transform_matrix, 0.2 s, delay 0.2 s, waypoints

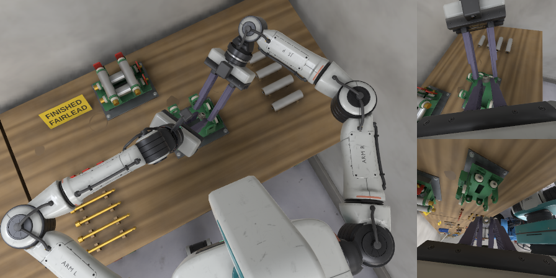R 491 -30 179, -44 65 -62, -86 -51 8, 42. L 476 -7 166, 34 -51 -79, -83 -56 0, 22. Base. Camera 187 57 1128, 23 -7 -97, -32 -95 -1
right matrix: 0.262 -0.857 -0.444 0.491 -0.565 -0.509 0.649 -0.030 -0.782 0.080 -0.618 0.179; gripper: 0.042
left matrix: 0.443 -0.828 0.345 0.476 -0.655 -0.561 -0.506 -0.007 0.613 -0.001 -0.790 0.166; gripper: 0.022
base: 0.000 0.000 0.000

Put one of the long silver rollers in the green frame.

right matrix: 0.279 -0.902 -0.330 0.515 -0.733 -0.422 0.534 -0.113 -0.621 0.093 -0.779 0.165; gripper: 0.045
left matrix: 0.533 -0.772 0.346 0.466 -0.625 -0.635 -0.454 -0.001 0.571 0.026 -0.821 0.155; gripper: 0.000
